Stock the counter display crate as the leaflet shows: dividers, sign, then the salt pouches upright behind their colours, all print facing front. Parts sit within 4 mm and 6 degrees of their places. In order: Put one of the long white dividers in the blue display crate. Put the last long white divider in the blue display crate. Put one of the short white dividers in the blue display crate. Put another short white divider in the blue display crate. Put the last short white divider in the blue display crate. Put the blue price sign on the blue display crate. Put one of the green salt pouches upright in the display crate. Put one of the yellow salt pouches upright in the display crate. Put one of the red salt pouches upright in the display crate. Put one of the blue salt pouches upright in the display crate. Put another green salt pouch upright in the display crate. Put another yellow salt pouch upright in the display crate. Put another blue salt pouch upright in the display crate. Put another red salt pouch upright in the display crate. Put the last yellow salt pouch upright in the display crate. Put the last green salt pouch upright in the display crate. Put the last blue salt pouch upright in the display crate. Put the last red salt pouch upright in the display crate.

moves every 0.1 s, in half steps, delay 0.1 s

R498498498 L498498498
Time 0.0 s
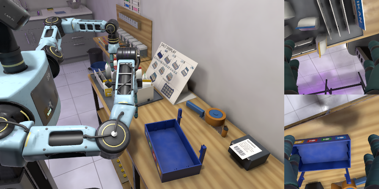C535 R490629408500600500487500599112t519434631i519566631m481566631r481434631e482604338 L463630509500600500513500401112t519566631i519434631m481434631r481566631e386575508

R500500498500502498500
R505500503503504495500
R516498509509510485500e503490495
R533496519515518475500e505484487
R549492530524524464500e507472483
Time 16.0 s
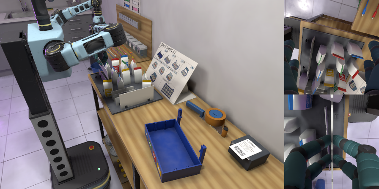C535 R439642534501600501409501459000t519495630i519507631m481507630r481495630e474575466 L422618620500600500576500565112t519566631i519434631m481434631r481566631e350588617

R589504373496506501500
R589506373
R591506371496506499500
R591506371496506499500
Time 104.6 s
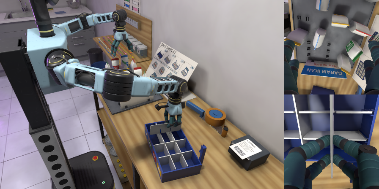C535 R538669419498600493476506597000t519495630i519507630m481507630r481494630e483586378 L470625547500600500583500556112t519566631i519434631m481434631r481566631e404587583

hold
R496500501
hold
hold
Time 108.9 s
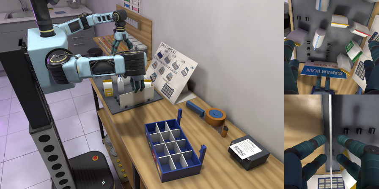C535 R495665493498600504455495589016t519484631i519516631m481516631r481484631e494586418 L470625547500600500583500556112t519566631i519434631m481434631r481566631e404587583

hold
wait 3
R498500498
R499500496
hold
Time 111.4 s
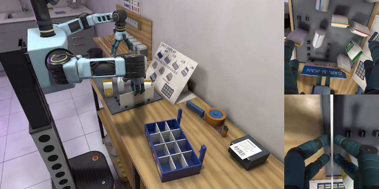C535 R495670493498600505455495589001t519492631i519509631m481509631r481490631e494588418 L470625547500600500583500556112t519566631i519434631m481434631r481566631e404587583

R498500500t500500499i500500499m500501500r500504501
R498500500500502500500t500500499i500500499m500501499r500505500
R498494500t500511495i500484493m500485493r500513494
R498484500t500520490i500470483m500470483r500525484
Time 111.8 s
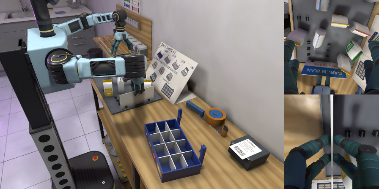C535 R495670493498600505456495589001t519492631i519510632m481510632r481492632e494588418 L470625547500600500583500556112t519566631i519434631m481434631r481566631e404587583

R498460500t500526484i500462473m500462473r500534473
R498438500
R498420500
R498414498m500465474e496460491
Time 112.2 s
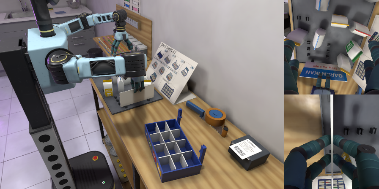C535 R495665493498600505456495590000t519494631i519507631m481507631r481494631e494586417 L470625547500600500583500556112t519566631i519434631m481434631r481566631e404587583

R498426498e495464493
R498446500
R498470500
hold
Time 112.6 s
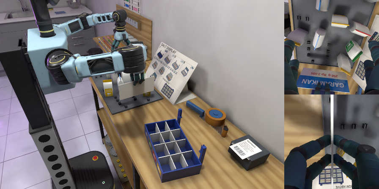C535 R495651493498600505456494590000t519495630i519507631m481507631r481494631e493579415 L470625547500600500583500556112t519566631i519434631m481434631r481566631e404587583

hold
hold
R507496485500494500500 L504500482
R521490467500486500500 L512500462500498500500
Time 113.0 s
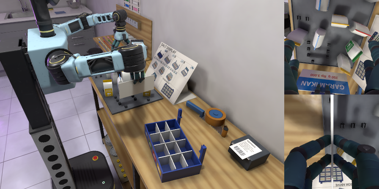C535 R495650493498600505456495590000t519495630i519507631m481507631r481494631e493579416 L470625547500600500583500556112t519566631i519434631m481434631r481566631e404587583

R544482435500472500500 L526500424500496500500
R564474407498460502500 L539498389
R578468385498452502500 L548498365500494500500
R584466376498448502500 L552500353500494500500
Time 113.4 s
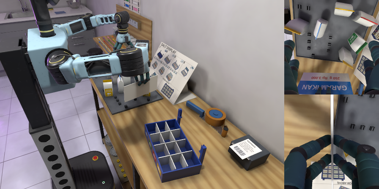C535 R505646479496600504438495578000t519495630i519507631m481507631r481494631e492579403 L477625531499600500582501558112t519566631i519434631m481434631r481566631e416586575

R584464374496446499500 L552500351500494498500
R584464376496444499500r500532475 L552500351500494498500
R584464376494444499500e478494447 L549500357500494498500
R586464376496444499500 L545500366498494498500
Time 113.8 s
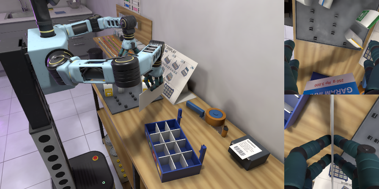C535 R519641460495600502418495557000t519495630i519507631m481507631r481495630e489580392 L485625508499600501580501560112t519566631i519434631m481434631r481566631e429585562

R586462376496444497500 L535500395
R584462378496444497500 L525500427
R584462378495444497500 L511498464499498496500
R584462378495444497500 L503498486
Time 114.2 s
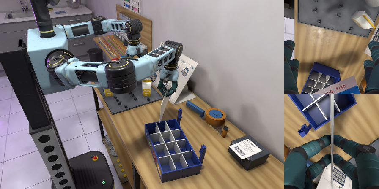C535 R535635439495600499404496526000t519495630i519507631m481507631r481494630e485580384 L492626490499600501578501562112t519566631i519434631m481434631r481566631e438584544

R584462378495444497500
R583466380495446497500
R575476389496450497500
R564490405497458495500
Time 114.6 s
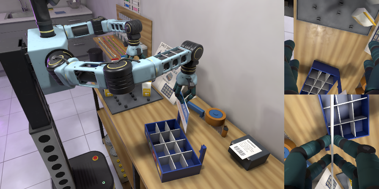C535 R552629415497600496401497490000t519495630i519507631m481507631r481494630e485580383 L493626489500600500578500563112t519566631i519434631m481434631r481566631e438583542

R544504433497470495500i500463472m500464473r500532476
R524514462496482497500
R509512485
hold
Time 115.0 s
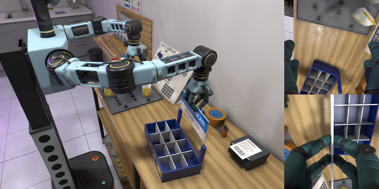C535 R558631406498600495403497476000t519495630i519507631m481507631r481494630e486581385 L493626489500600500578500563112t519566631i519434631m481434631r481566631e438583542

R498500502498500498500
hold
hold
hold
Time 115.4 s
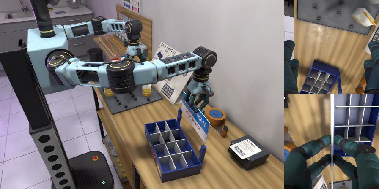C535 R559631406499600494403498476000t519495630i519507631m481507631r481494630e486581385 L493626489500600500578500563112t519566631i519434631m481434631r481566631e438583542

hold
R495496503 L495498503
R493496505 L495498505
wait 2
Rr500531477
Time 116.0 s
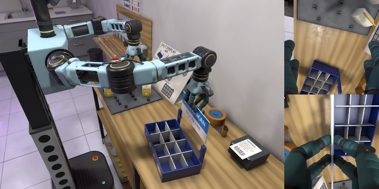C535 R558631407499600494403498476000t519495630i519507631m481507631r481494630e486581385 L493625490500600500578500563112t519566631i519434631m481434631r481566631e438583543

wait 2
R494500501
R494504499502500500500
R494510499
R494514499
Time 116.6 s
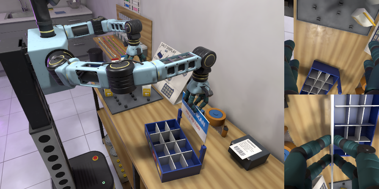C535 R558631407499600495403498476000t519495630i519507631m481507631r481494630e486581384 L493626490500600500578500563112t519566631i519434631m481434631r481566631e438583543

R495512503
R495508507498500498500
R495504507
R495502505500500500500
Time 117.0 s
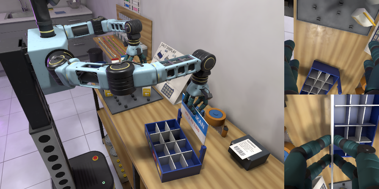C535 R558634407499600495403498476000t519495630i519507631m481507631r481494630e486582384 L493626490500600500578500563112t519566631i519434631m481434631r481566631e438583543

R496504499504500501500
R496508497506500501500
R497514493508500502500e502500502
R500514492508500502500
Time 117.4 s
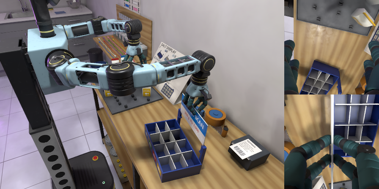C535 R558635407499600496403498476000t519495630i519507631m481507631r481494630e485582383 L493625490500600500578500563112t519566631i519434631m481434631r481566631e438583543

R499508494
hold
Ri500463471r500531478
hold
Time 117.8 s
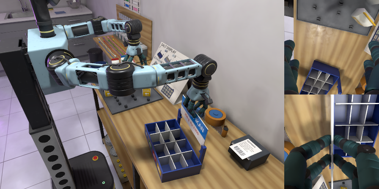C535 R558637406498600500403498476000t519495630i519507631m481507631r481494630e485582383 L493625490500600500578500563112t519566631i519434631m481434631r481566631e438583543

hold
R496506501
R495516503
R495530503
R495536503
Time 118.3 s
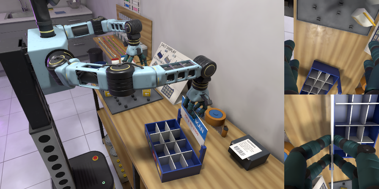C535 R558639406498600500403498476000t519495630i519507631m481507631r481494630e485583383 L493625490500600500578500563112t519566631i519434631m481434631r481566631e438583543

R496530501
R496518501
hold
R496506501
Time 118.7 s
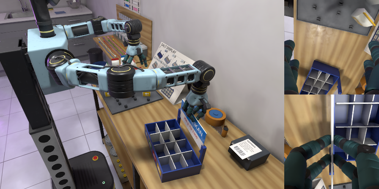C535 R558643406498600500403498476000t519495630i519507631m481507631r481494630e486584383 L492625490500600500578500563112t519566631i519434631m481434631r481566631e438583543

hold
hold
R498502502t500513493i500479488m500480489r500517491 L495504515500512500500t500488500i500512500m500512500r500488500
R496498501t500499500i500499500m500500501r500499500 L489508533500530500500
Rt500498500i500502500m500502500r500498500 L483518564500558500500t500489500i500511500m500511500r500489500
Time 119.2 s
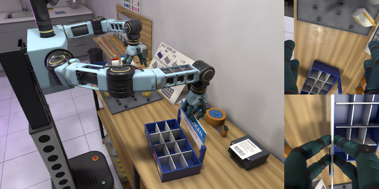C535 R558643406498600500403498476000t519495630i519507631m481507631r481494630e486584383 L492626490500600500579500561112t519564631i519436631m481436631r481564631e438584543

R496496501t500496500i500504500m500504500r500496500 L476524591500582502500t500489499i500510499m500510499r500490499
R496488501t500492500i500508499m500508499r500492500 L469530612500602502500t500489500i500511500m500511500r500489500
R493474503t500491500i500509499m500509499r500491500 L467532624500612502500t500489500i500511500m500511500r500489500
R491446504498498500500t500494500i500506500m500506500r500494500 L464534627500618500500t500488500i500512500m500512500r500488500
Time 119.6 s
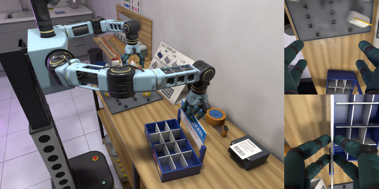C535 R558643406498600500403498476005t519490631i519511631m481511631r481490631e485584383 L489630504500600500598500522082t519548631i519450631m481450631r481550631e433587555

R485426511498496500500i500502500m500502500 L464534627500618500500t500488500i500511500m500512500r500489500
R467428530500488500500 L464534627500618500500t500488500i500511500m500511500r500489500
R442448554500480500500 L466534628502618500500t500488500i500512500m500512500r500488500
R417480579500470500500 L466534628502620500500t500488500i500512500m500512500r500488500
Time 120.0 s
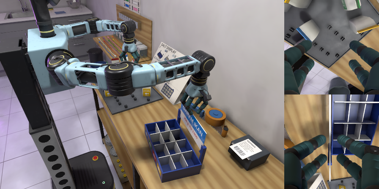C535 R556633408498600499404498473016t519484631i519516631m481516631r481484631e484581382 L483636526500600499588499453055t519534631i519463631m481463631r481537631e421591571

R401504598500462500500 L467534626502620500500t500488500i500512500m500512500r500488500
R390518611502458500500 L467534626500620500500t500495500i500512500m500512500r500488500
R387524614502458502500e495500493 L469534626500618500500t500495500i500508500m500506500r500492500
R385526614502458502500 L469534626500618500500t500496500i500506500m500506500r500494500
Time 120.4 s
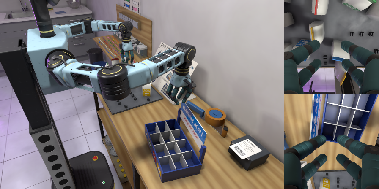C535 R541631423500600499411499454016t519484631i519516631m481516631r481484631e481581376 L477642548500600499535500406029t519521631i519476631m481476631r481524631e408593581

R386526612502458502500 L469534626502620500500t500496499i500504499m500505499r500496499
R386526612502456502500 L467536626502620500500t500489496i500516494m500517494r500484494
R386526612502456502500 L467536622500618500500t500496499i500506498m500506498r500494498
R386528612502458502500e530488553 L470540610500606500500t500492498i500512496m500512496r500488496
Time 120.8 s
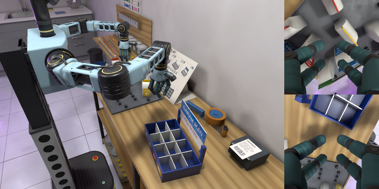C535 R521636442500600498426499433016t519484631i519516631m481516631r481484631e482581377 L472648570499600500464499407016t519516630i519483630m481484630r481517630e397595586

R386528612502458502500 L473544593500590500500t500505502i500494503m500494503r500506503
R386526612502458502500 L481542564502562498500
R386526612502458502500 L489534535502536498500i500492503m500492503r500508503
R386526612504458503500 L493522513
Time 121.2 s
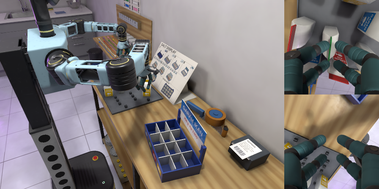C535 R499641464501600498448498415016t519484631i519516631m481516631r481484631e489579392 L467657588499600500418499443014t519515631i519486631m481486631r481514630e390597588

R386528612504458503500 L498508502500506500500
R386526612504456503500
R384526611502456502500e514500633 L498498498500500500500
R386526612502456502500
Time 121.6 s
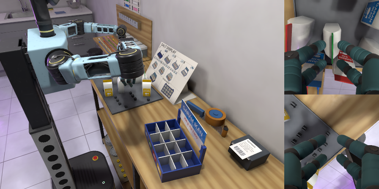C535 R480645483501600498471498404016t519484631i519516631m481516631r481484631e493579413 L467659589499600500416499447017t519517631i519483631m481484631r481517631e390598588

R386528612504458501500
R386528610504458501500
R387528608504458501500
R394532599504462503500
